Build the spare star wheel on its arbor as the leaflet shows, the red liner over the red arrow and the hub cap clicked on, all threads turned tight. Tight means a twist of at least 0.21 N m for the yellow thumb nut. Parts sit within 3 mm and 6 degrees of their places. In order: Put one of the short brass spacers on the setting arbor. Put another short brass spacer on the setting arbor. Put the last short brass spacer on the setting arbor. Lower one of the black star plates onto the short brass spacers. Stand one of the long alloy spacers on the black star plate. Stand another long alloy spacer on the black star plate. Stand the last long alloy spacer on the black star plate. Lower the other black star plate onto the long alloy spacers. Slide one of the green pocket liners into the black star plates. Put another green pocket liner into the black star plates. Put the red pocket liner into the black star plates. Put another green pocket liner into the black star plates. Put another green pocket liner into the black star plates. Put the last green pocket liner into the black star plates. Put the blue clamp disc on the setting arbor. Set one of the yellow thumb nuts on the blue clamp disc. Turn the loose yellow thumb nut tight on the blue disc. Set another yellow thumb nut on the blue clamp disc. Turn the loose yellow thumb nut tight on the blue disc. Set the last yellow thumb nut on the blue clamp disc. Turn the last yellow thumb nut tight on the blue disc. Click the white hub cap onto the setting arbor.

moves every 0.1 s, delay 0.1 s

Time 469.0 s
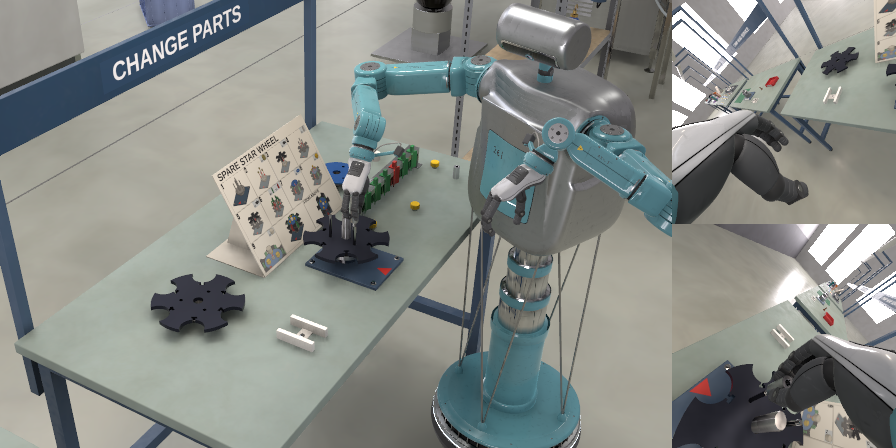C533 R517795722500600501457500410012t515533625i522559625m504560625e529745817 L593752644500600500587501549061t515491624i521415625m504416625e675733626

R500505500
R500505500
R500504500
Ri499493498
hold
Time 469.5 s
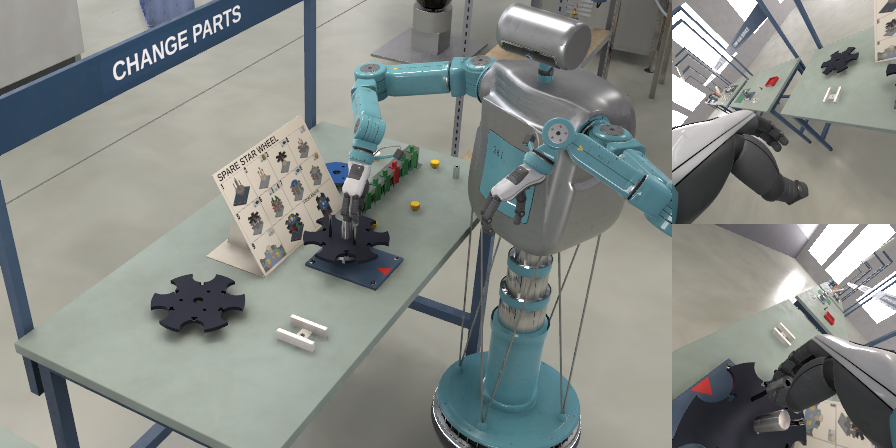C533 R517798722500600501457500410012t515533625i522559625m504560625e529746817 L593752644500600500587501549061t515491624i521415625m504416625e675733626

hold
R500506500
R500513500
R500521500
R500526500
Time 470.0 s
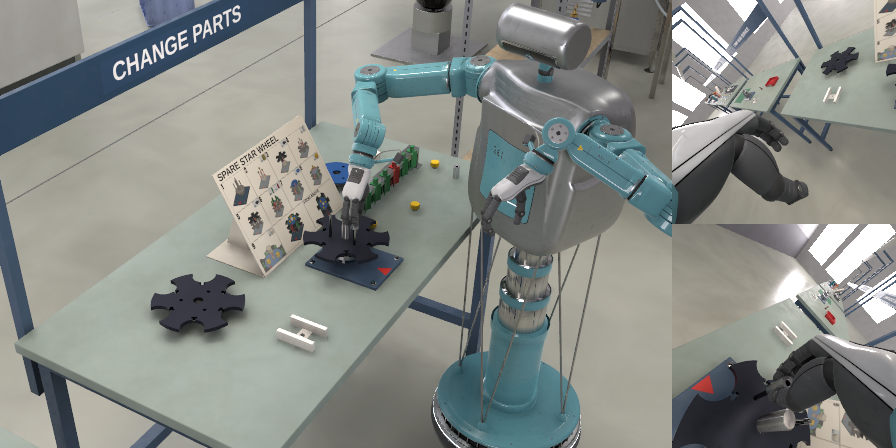C533 R517801722500600501457500410012t515533625i522558625m504560625e529748817 L593752644500600500587501549061t515491624i521415625m504416625e675733626

R500527501
R499524501
R499516500
R500509500t500506498i499495498m501499499
Rt500502500i500498500m500499500
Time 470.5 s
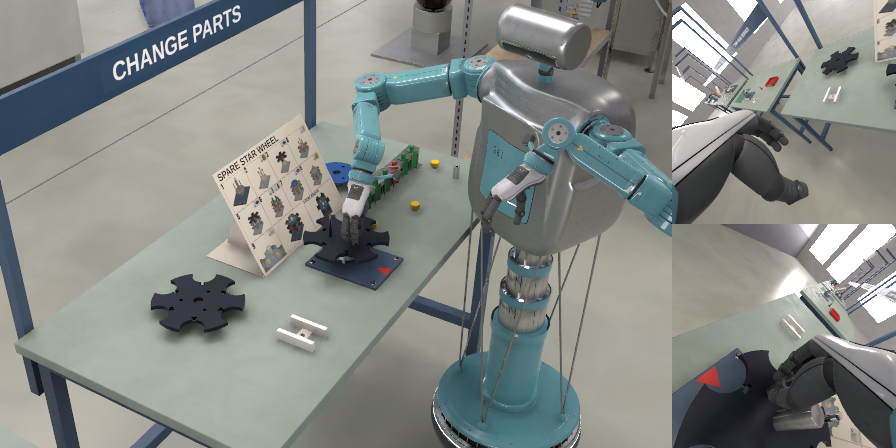C533 R517812722500600501457500410012t515533625i522558625m504559625e530754816 L593752644500600500587501549061t515491624i521415625m504416625e675733626

Rt500499500i500501500m500501500
R499500500t500499500i500501500m500501500
Rt500498500i500502500m500502500
Rt500498500i500503500m500503500
R500500500t500495500i500507500m500506500
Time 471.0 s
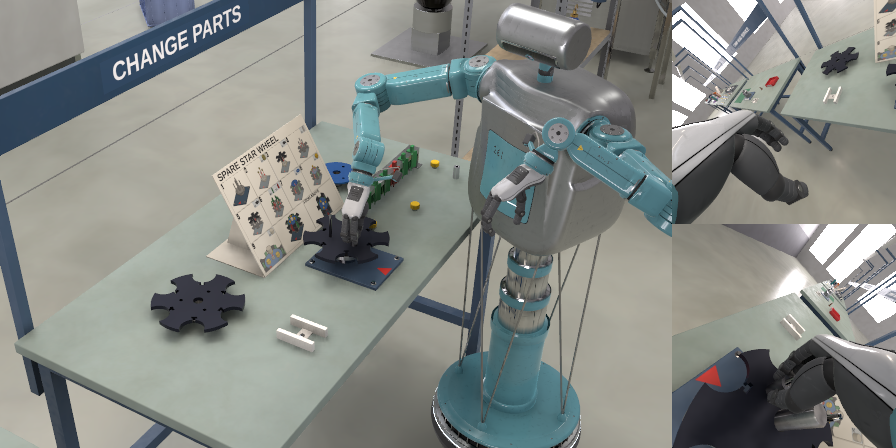C533 R517813722500600501457500410016t515530625i522561626m504561625e530754816 L593752644500600500587501549061t515491624i521415625m504416625e675733626

Ri500507500m500506500
Rt500497499
hold
hold
hold
hold
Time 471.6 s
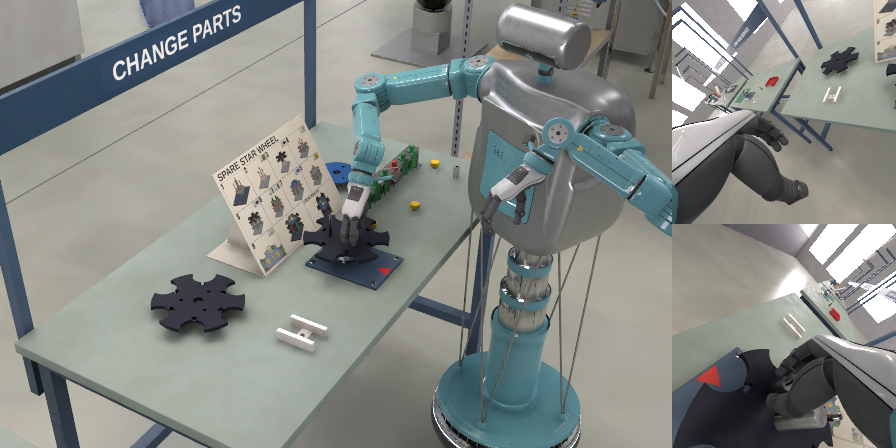C533 R517813722500600501457500410028t515526624i522568626m504568625e530754816 L593752644500600500587501549061t515491624i521415625m504416625e675733626

hold
R500488500e498491500
R500475500
R500461501500499500500
R501454504500497500500t500499500i499501499m500502500
R502461514500491500500
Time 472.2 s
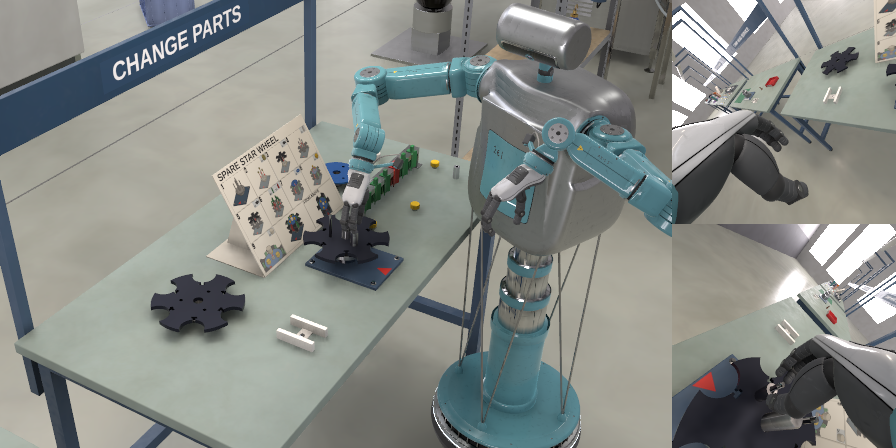C533 R517801723500600500458500409028t515526624i522568626m504568625e529749817 L593752644500600500587501549061t515491624i521415625m504416625e675732626

R504476523501486500500i500501500
R503489518500489500500
R501496507
R500500500500499499500
hold
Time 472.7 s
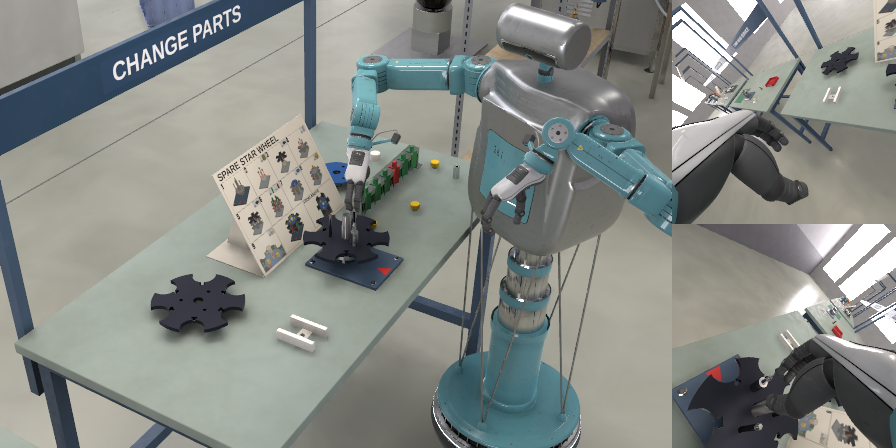C533 R518792730499600500471500404030t515525624i521569625m504570625e530744825 L593752644500600500587501549061t515491624i521415625m504416625e675733626

hold
hold
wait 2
R500501501
hold
hold
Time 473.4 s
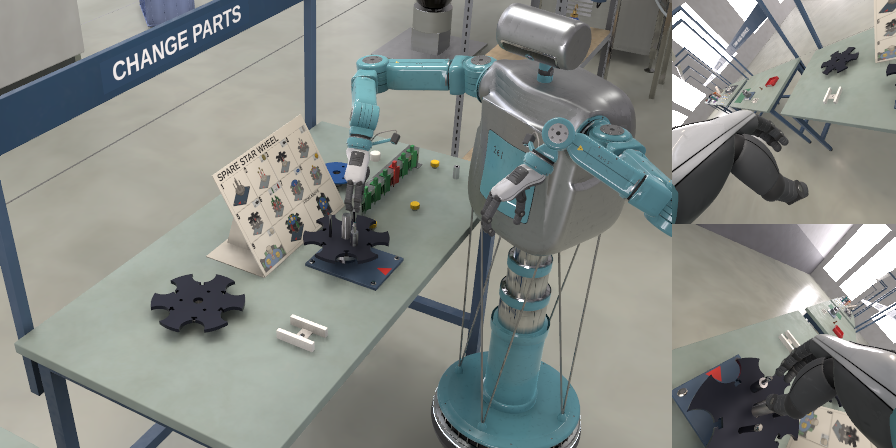C533 R518792729500600501471500404030t515525624i521569625m504570625e530744825 L593752644500600500587501549061t515491624i521415625m504416625e675732626

hold
B500501498
B500503491
B501506482
B502509473
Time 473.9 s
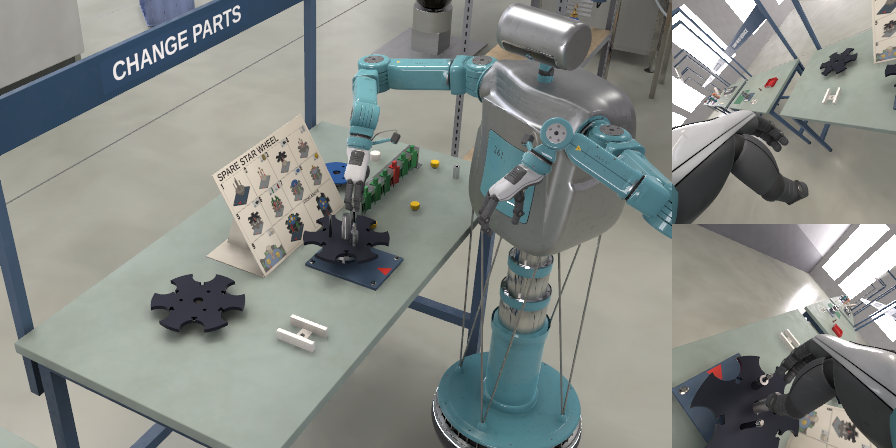C533 R518792731500600501470500405030t515525624i521569625m504570625e531744826 L591752644500600500588501548061t515491624i521415625m504416625e674732625

B502512464
B503515455
B504517447
B504520441
B504522435
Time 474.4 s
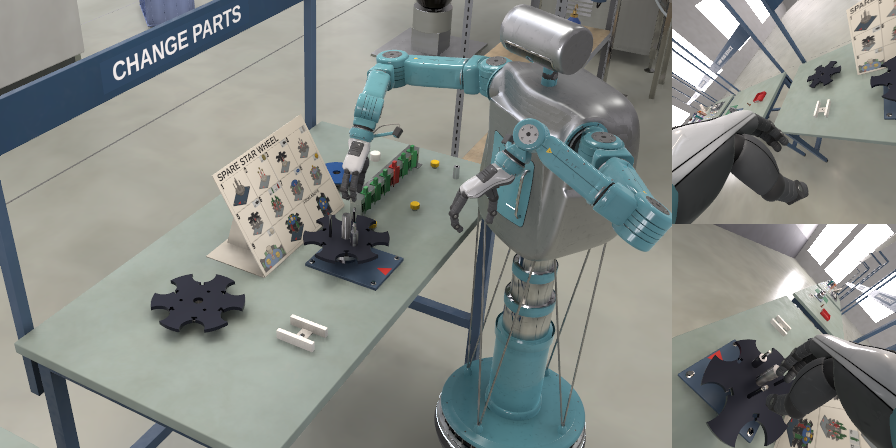C533 R517792745500600500454500411030t515525624i521569625m504570625e544744835 L575752646500600500595501532061t515491624i521415625m504416625e656732615

B505523430
B505524426
B506525423
B506526421
B506527420
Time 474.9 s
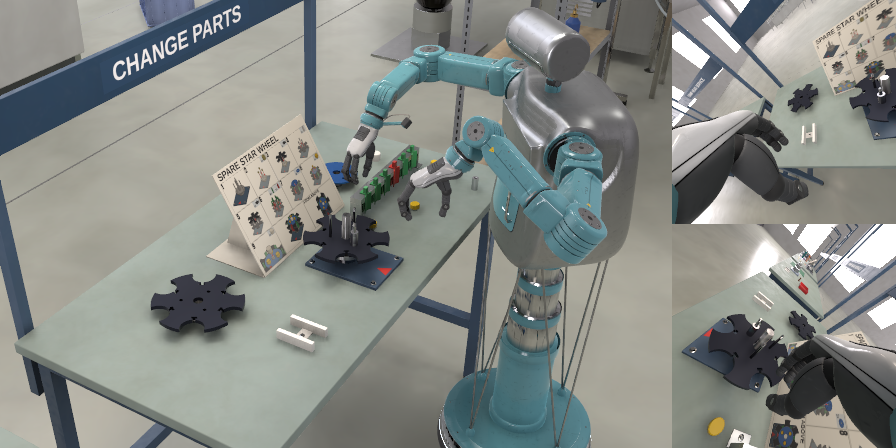C533 R521792767500600500431500427030t515525624i521569625m504570625e572744846 L550752656500600500600500505061t515491624i521415625m504416625e619732604

B506526421
B506525422
B505525425
B505524429
B505522434
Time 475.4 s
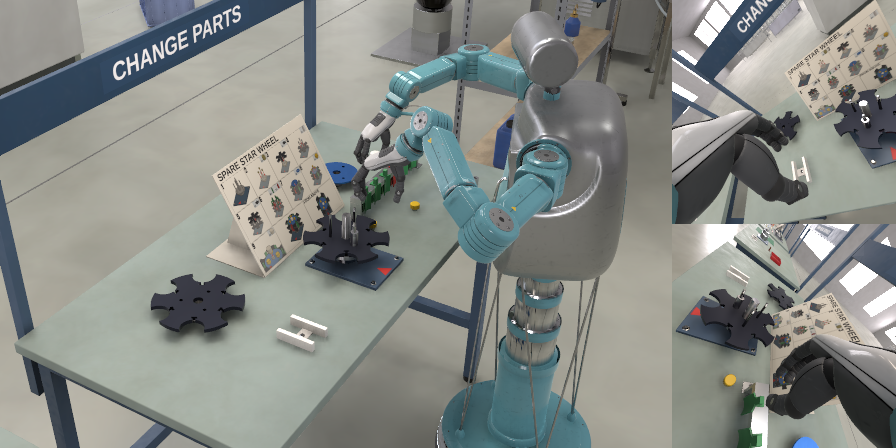C533 R532792788500600500413500451030t515525624i521569625m504570625e604744849 L527752674500600500597500475061t515491624i521415625m504416625e577732604

B504520439
B503517446
B503515454
B503513462
B502510470
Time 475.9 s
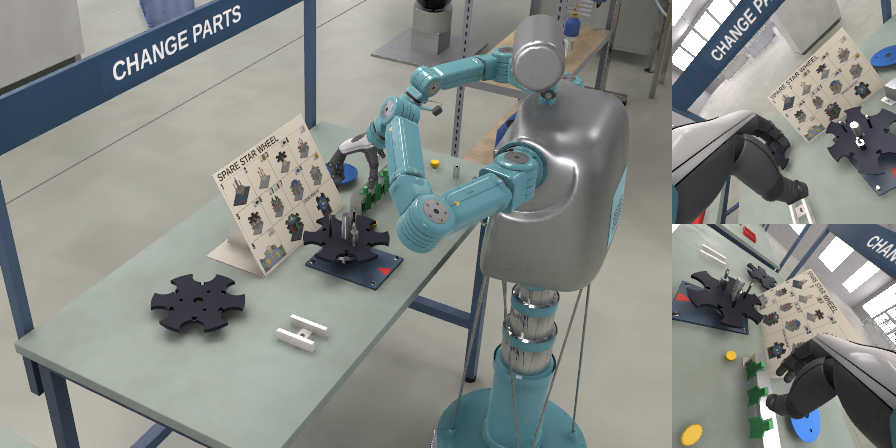C533 R543792801500600500405500470030t515525624i521569625m504570625e628744845 L514752691500600500589500455061t515491624i521415625m504416625e547732612

B501507479
B500504489
hold
hold
hold
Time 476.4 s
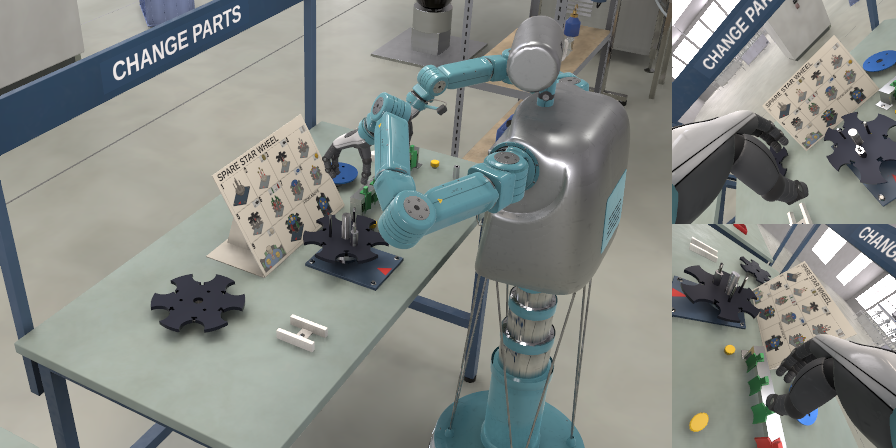C533 R547792804500600500403500475030t515525624i521569625m504570625e635744842 L511752695499600500587501451061t515491624i521415625m504416625e538732615

hold
R513503505500488500500
R527507510500476500500
R537514515500470500500
R540519516500467500500
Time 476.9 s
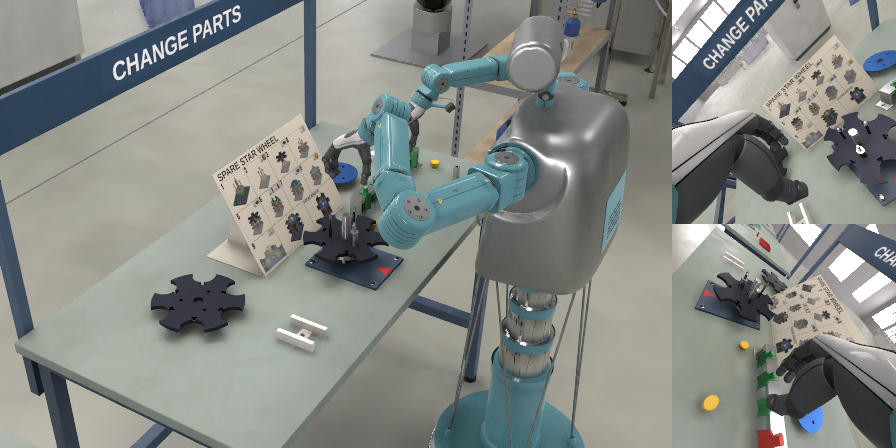C533 R554794807500600501411500454030t515525624i521569626m504570625e640744843 L511752695499600500587501451061t515491624i521415625m504416625e539733615

R542522516500466500500
R542522516500465500500
R542522517500465499500
R543522517500465499500
R543522517500465499500
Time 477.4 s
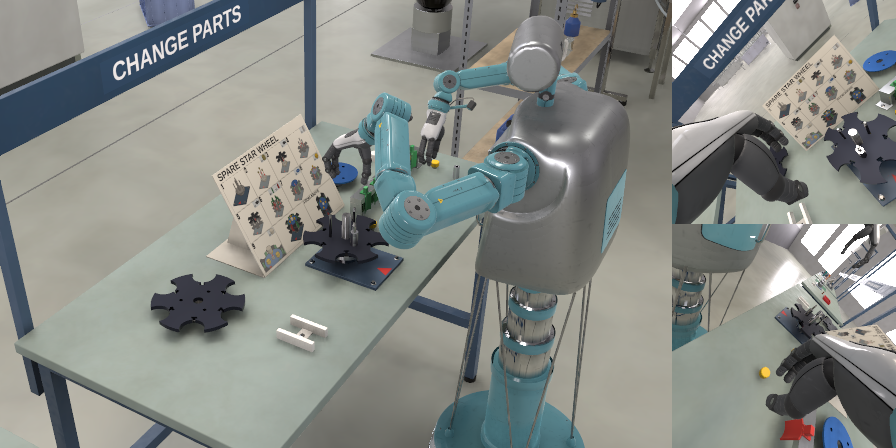C533 R576805815500600500454500411030t515525624i521569626m504570625e654748844 L512752695499600500587501451061t515491624i521415625m504416625e538733615

R543522517500465500500
R542522517500465499500e504500500
R542522517501465499500e504500500
R542522517501466499500
R541522516500467499500
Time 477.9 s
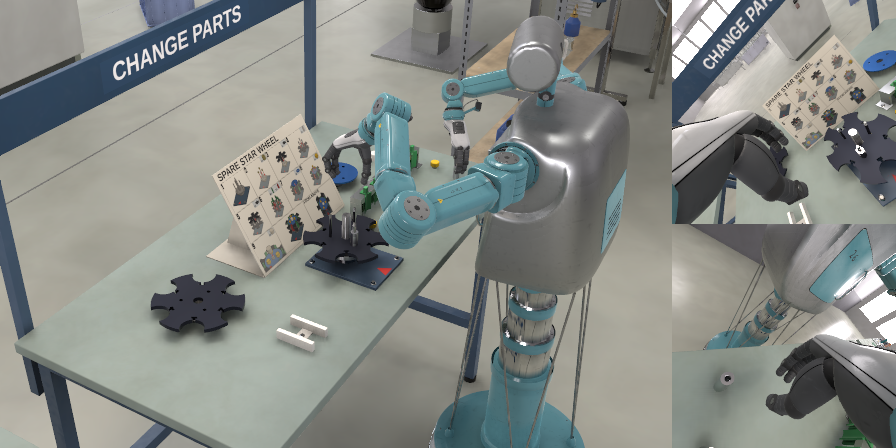C533 R599817824499600500516500401030t515525624i521569625m504570625e658750844 L511752695500600500587501451061t515491624i521415625m504416625e538733615

R533517513500473499500
R523511509501481500500
R512506505501490500500
hold
hold
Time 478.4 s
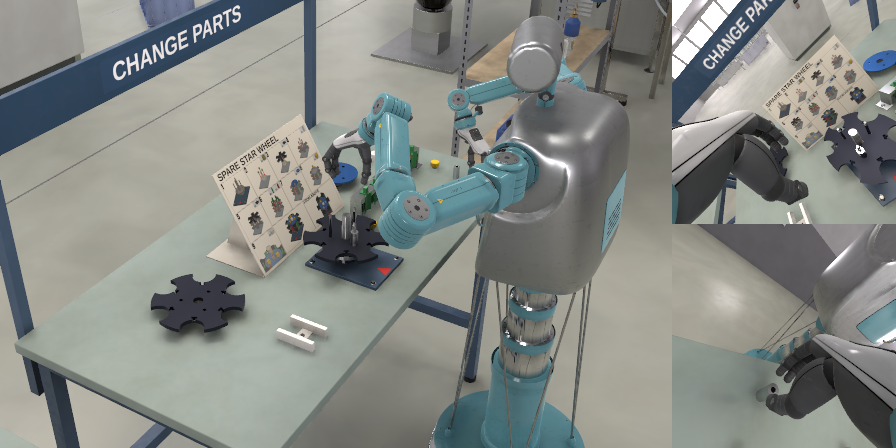C533 R612823829500600500549500413030t515525624i521569626m504570625e662751844 L511752695499600500587501451061t515491624i521415625m504416625e538733615

hold
hold
R500503500
R500508500
R499515499
R499519499
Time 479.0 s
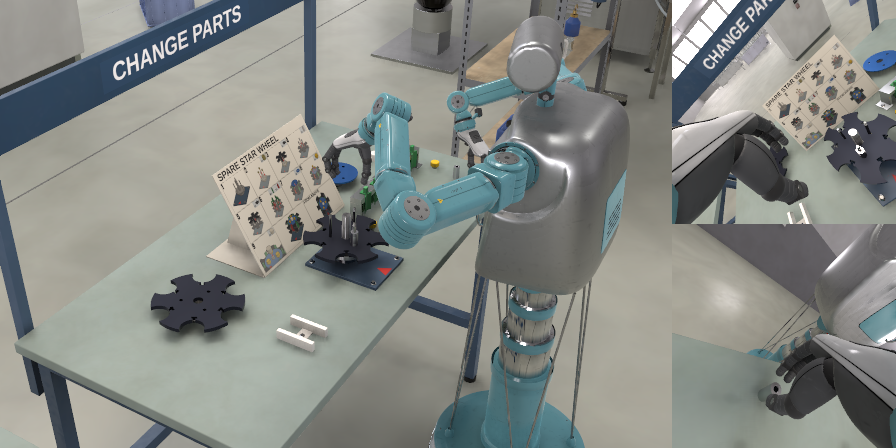C533 R612826829500600500549500413030t515525624i521569625m504570625e661752844 L511752695499600500587501451061t515491624i521415625m504416625e538733615

R500516500
R500511500
R500506500
hold
hold
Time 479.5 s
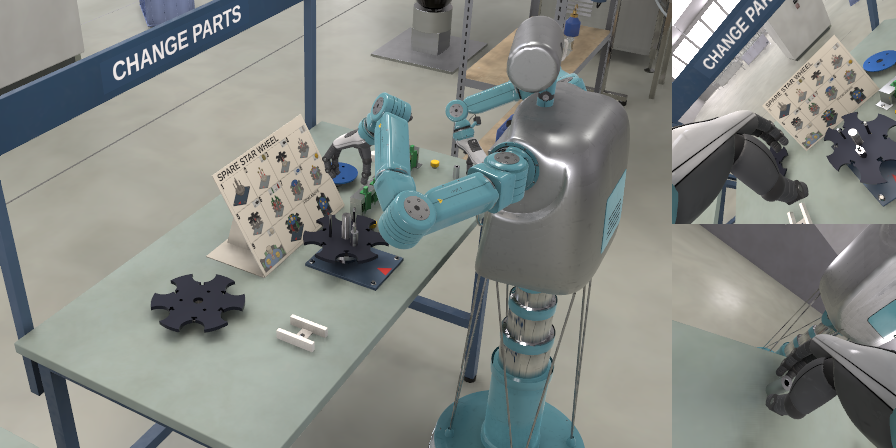C533 R611832828500600500549500413030t515525624i521569626m504570625e659755843 L511752695499600500587501451061t515491624i521415625m504416625e538733615

hold
Rt500504500i500495500m500495500
hold
Rt500504500i500494500m500495500
Rt500503500i500494500m500495500
Rt500503500i500494500m500495500
Rt500503500i500494500m500495500
